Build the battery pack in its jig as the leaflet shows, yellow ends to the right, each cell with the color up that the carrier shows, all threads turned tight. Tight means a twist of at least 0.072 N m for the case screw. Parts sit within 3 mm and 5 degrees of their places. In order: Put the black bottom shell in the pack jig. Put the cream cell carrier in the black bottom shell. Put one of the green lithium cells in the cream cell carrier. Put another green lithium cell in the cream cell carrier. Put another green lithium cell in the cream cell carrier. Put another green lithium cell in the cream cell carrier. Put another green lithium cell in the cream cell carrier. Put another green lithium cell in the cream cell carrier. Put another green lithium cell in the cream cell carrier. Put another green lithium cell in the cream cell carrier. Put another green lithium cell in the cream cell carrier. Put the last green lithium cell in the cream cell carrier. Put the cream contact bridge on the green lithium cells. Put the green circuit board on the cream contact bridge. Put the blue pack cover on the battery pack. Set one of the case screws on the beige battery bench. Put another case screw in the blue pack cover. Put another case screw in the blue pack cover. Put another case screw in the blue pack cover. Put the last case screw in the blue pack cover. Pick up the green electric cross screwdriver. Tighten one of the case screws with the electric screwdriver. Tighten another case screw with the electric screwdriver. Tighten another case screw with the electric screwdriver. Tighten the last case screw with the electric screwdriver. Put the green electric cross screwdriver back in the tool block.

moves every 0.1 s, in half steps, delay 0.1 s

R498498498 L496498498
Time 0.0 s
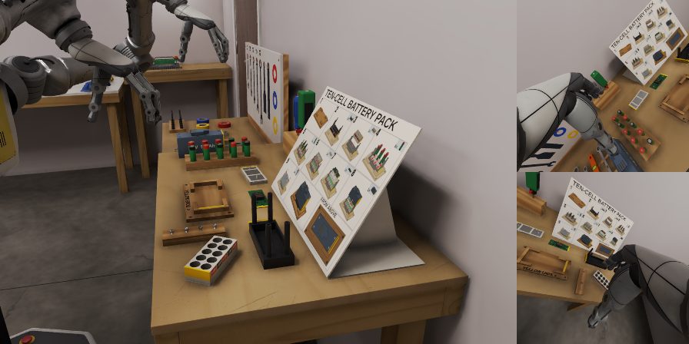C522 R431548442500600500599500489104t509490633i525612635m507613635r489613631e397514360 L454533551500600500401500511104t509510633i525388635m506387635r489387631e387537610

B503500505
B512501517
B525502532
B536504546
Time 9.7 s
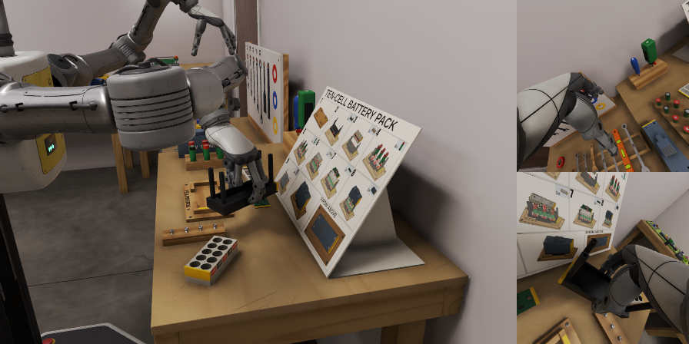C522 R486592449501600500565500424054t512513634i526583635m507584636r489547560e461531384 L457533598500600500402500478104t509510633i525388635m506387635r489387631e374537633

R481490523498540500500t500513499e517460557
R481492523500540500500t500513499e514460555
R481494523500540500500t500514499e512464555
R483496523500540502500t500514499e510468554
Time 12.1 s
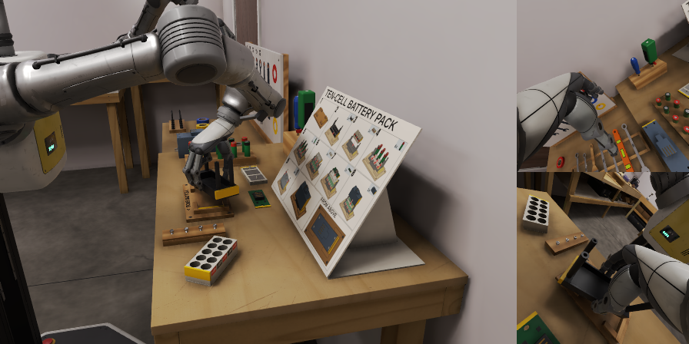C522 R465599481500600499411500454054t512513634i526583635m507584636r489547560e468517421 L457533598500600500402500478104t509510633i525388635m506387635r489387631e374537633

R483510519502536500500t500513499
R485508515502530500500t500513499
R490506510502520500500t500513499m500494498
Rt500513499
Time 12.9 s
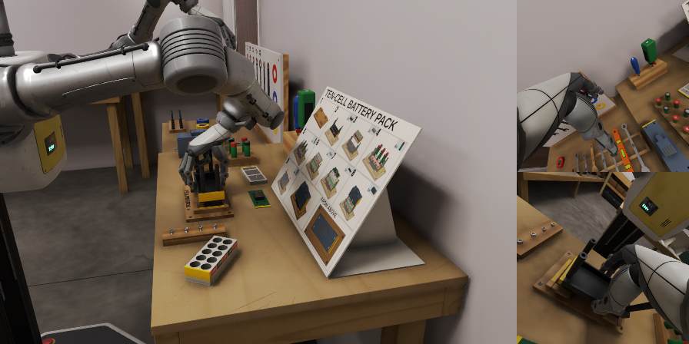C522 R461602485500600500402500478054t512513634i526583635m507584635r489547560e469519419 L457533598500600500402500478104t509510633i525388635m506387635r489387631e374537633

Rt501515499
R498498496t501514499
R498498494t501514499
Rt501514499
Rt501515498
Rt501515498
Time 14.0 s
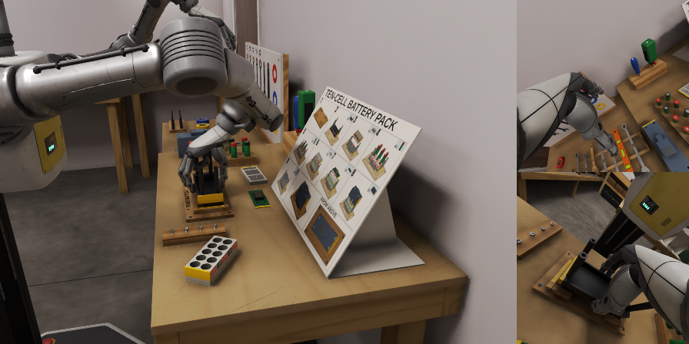C522 R461604485500600500402500480054t512513634i526583635m507584635r489547560e469520419 L457533598500600500402500478104t509510633i525388635m506387635r489387631e374537633

R496504496t501514499
R500502494t501515499
R502500496t501515498
R502500498t501515498i499492499
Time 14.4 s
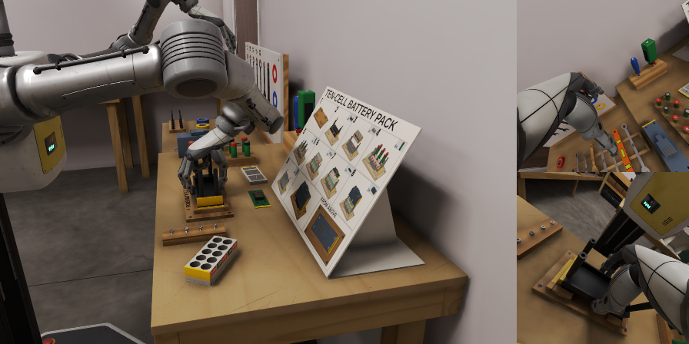C522 R461605485500600500402500480054t512513634i526583635m507584635r489547560e469521418 L457533598500600500402500478104t509510633i525388635m506387635r489387631e374537633

R500500502t501515498
R498500502t501514499
R496500502t501514499
R496500500t501514499
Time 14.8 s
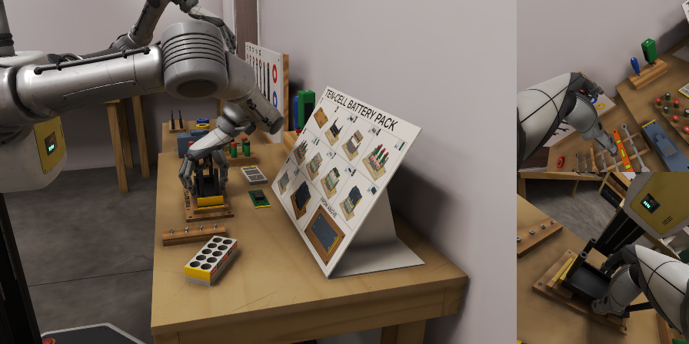C522 R461605485500600500402500480054t512513634i526583635m507584635r489547560e469521419 L457533598500600500402500478104t509510633i525388635m506387635r489387631e374537633

R496500498t501514499
R498500496t501514499m499494499
Rt501515499
Rt501516499
Rt501515498
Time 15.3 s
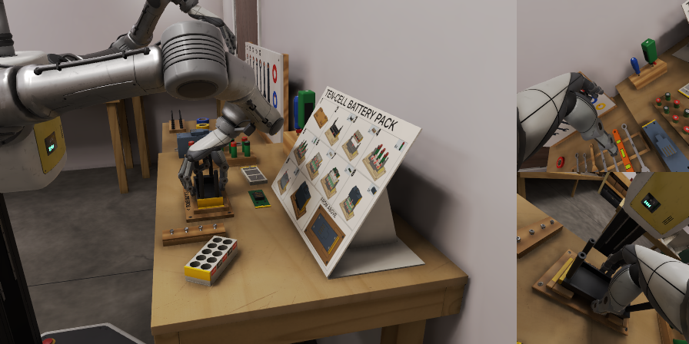C522 R461605485500600500402500480054t512513634i526583635m507584635r489547560e469521419 L457533598500600500402500478104t509510633i525388635m506387635r489387631e374537633

Rt501515498
R498500498t501515498
R498506498t501514499
R498512498t501514499i500493499
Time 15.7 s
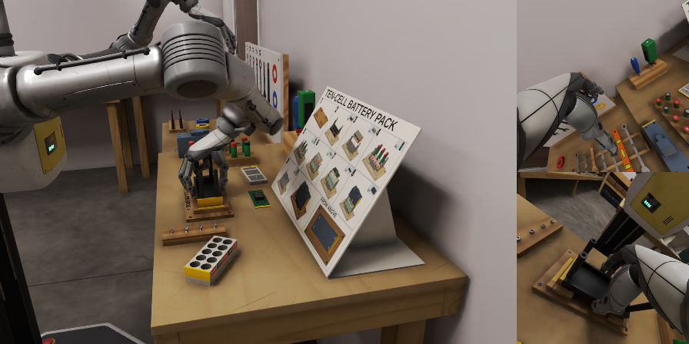C522 R461606485500600500402500480054t512513634i526583635m506584635r489547560e469522419 L457533598500600500402500478104t509510633i525388635m506387635r489387631e374537633

R498510498t501514499
Rt501514499
Rt501515499
Rt501515499
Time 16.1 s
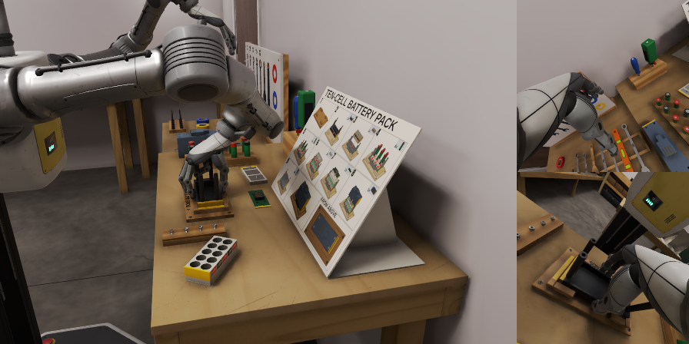C522 R461607485500600500402500480054t512513634i526583635m506584635r489547560e469523419 L457533598500600500402500478104t509510633i525388635m506387635r489387631e374537633

Rt500511499i500495499m500495499
Rt500504500i500498500m500498500
Rt500499500i500501500m500501500
hold
Rt500499500i500501500m500501500
Ri500501500m500501500
Rt500497500i500503500m500503500
Rt499495500i500508500m500507500r500499503
Rt499496500r500497506
Rt500499500r500497507
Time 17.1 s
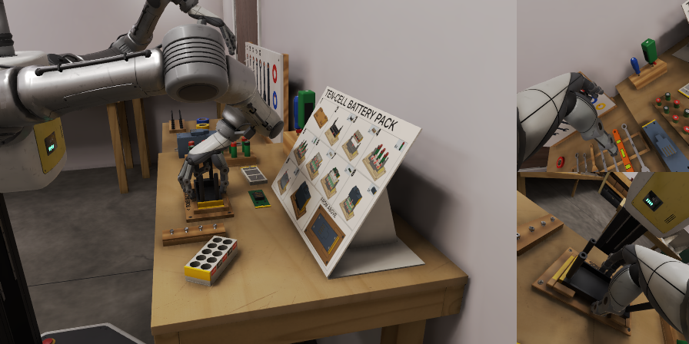C522 R461607485500600500402500480066t512508634i526590635m507590635r489546562e469523419 L457533598500600500402500478104t509510633i525388635m506387635r489387631e374537633

R498496498t500502500r500498507
R498480496500498498500r500499505
R496462492500496498500
R487458481500486500500i499500500r500500502
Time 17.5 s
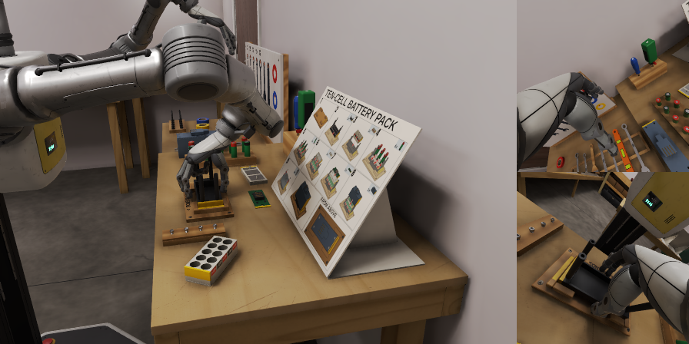C522 R461605485501600500402501479068t512508634i526593635m507592635r489543570e469520418 L457533598500600500402500478104t509510633i525388635m506387635r489387631e374537633

R479466469500476500500
R474476461500468500500
R470486455500464500500
R468492453500460502500
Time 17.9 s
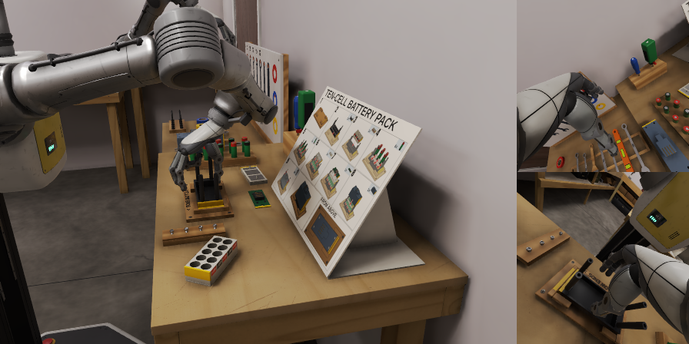C522 R457599478501600500408501462068t512509634i525593635m507592635r489543571e467515415 L457533598500600500402500478104t509510633i525388635m506387635r489387631e374537633

R470496453500460502500
R470498453498462500500
R468500453498462500500
R468500453498462500500
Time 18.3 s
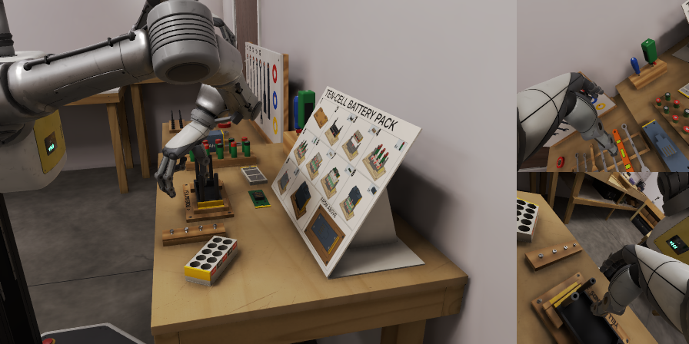C522 R451598469501600500422501437068t512509634i525593635m507592635r489543571e466513411 L457533598500600500402500478104t509510633i525388635m506387635r489387631e374537633

R468500453500462502500
R470498453500462502500
R472498455498462500500
R474498455498462500500e494486492
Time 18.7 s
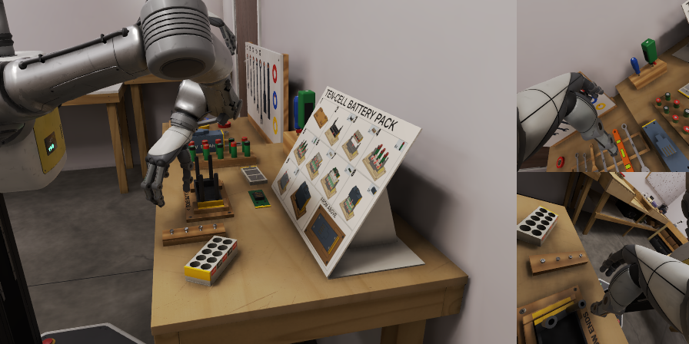C522 R444598459500600501443501418068t512509634i525593635m507592635r489543571e465511408 L457533598500600500402500478104t509510633i525388635m506387635r489387631e374537633

R478498455498462500500e492486492
R484498455500462500500e491486488
R488500457500462500500
R492498460498462500500
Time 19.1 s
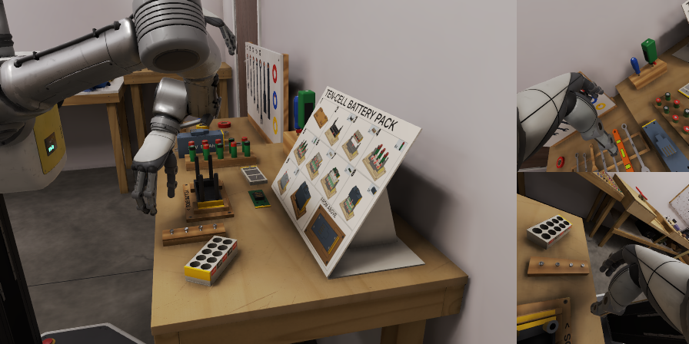C522 R441598450501600501468501405068t512509634i525593635m507592635r489543571e463507405 L457533598500600500402500478104t509510633i525388635m506387635r489387631e374537633

R496500460498462500500
R502500460500462500500
R506498460500462500500
R510498462498462500500
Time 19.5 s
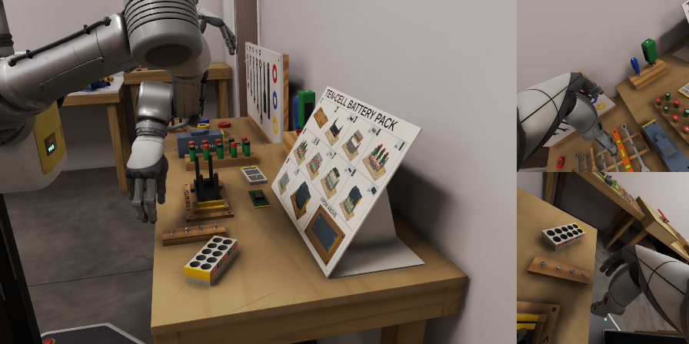C522 R440598442500600501495501400068t512509634i525593635m507592635r489543571e461506400 L457533598500600499402500478104t509510633i525388635m506387635r489387631e374537633

R514500465498462500500
R518500465498462500500
R522498465500462500500
R528498465500462498500e476484457
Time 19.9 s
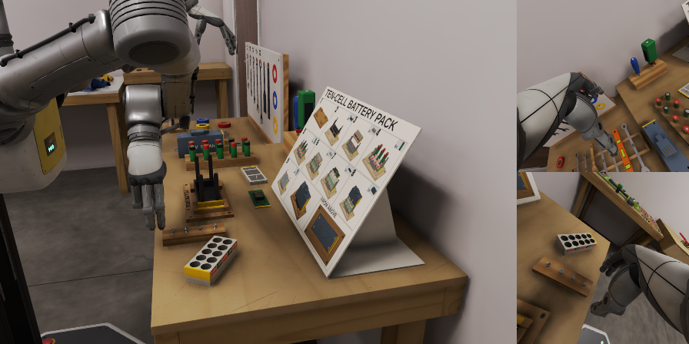C522 R444598435499600500523500403068t512509634i525593635m507592635r489543571e457504392 L457533598500600499402500478104t509510633i525388635m506387635r489387631e374537633

R530498465500462498500
R533498467500462498500
R537498470500462500500
R539498470500462498500
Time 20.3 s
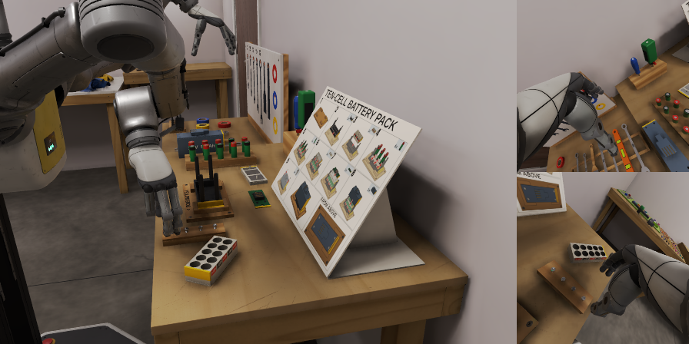C522 R450598429500600500546500411068t512509634i525593635m507592635r489543571e453502384 L457533598500600500402500478104t509510633i525388635m506387635r489387631e374537633

R539498468500464498500
R539500468500462498500
R539500470500462498500
R539498470500462498500
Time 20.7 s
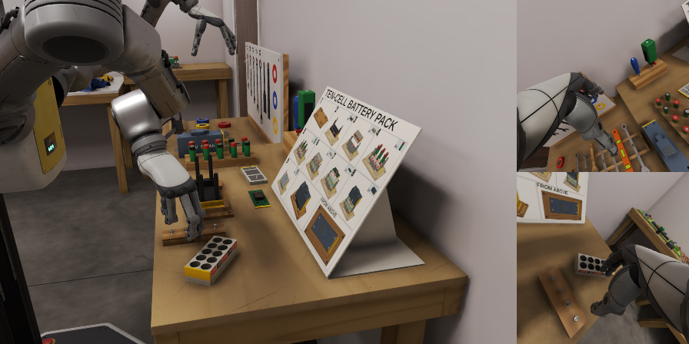C522 R460598422500600500571500430068t512509634i525593635m507592635r489543571e440502367 L457533598500600500402500478104t509510633i525388635m506387635r489387631e374537633

R539498470500462498500
R539502470500462500500e442506447
R537506472500464500500e448508454
R531512477502470498500e461512466
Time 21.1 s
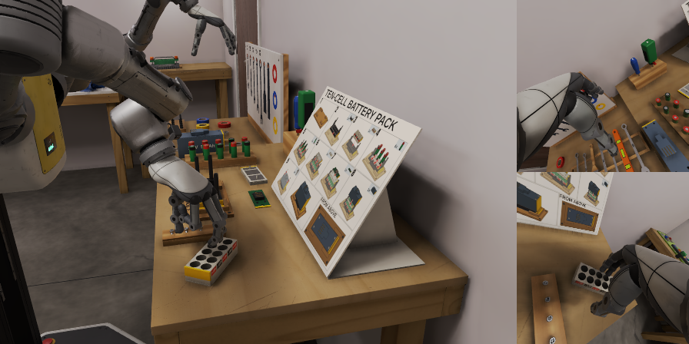C522 R468599416499600499588500452068t512509634i525593635m507592635r489543571e428503355 L457533598500600500402500478104t509510633i525388635m506387635r489387631e374537633

R523516483502478498500e477514477
R513512489
hold
R498500500500500498500
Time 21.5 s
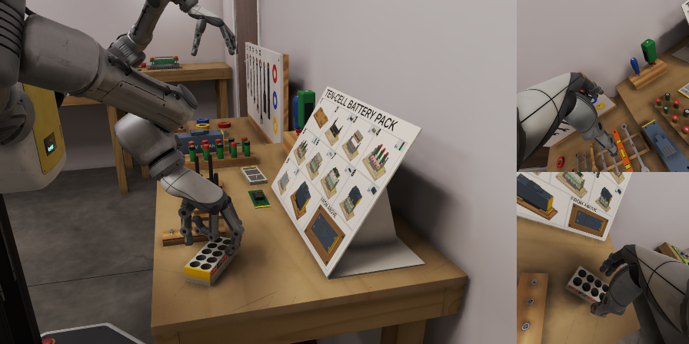C522 R473602413500600500593500464068t512509634i525593635m507592635r489543571e425505352 L457533598500600500402500478104t509510633i525388635m506387635r489387631e374537633

hold
R498498500
R498500500
R498512500
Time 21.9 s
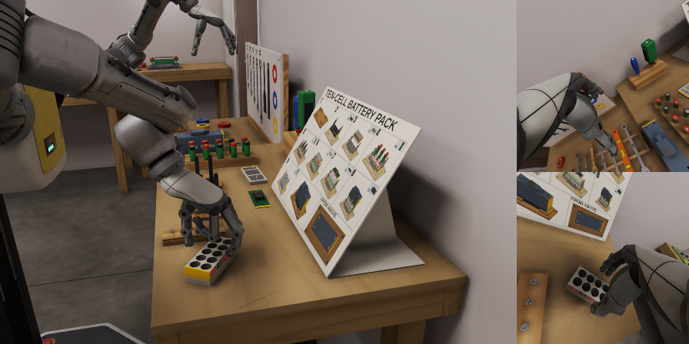C522 R472602413500600500593500464068t512509634i525593635m507592635r489543571e425505352 L457533598500600500402500478104t509510633i525388635m506387635r489387631e374537633

R498526500
R498526500
R498516500
R498506500
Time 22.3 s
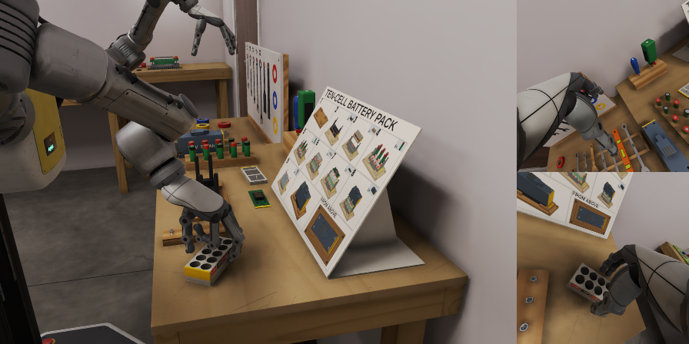C522 R473606413500600500593500464068t512509634i525593635m507592635r489543571e428506353 L457533598500600500402500478104t509510633i525388635m506387635r489387631e374537633

hold
hold
hold
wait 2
R498498500
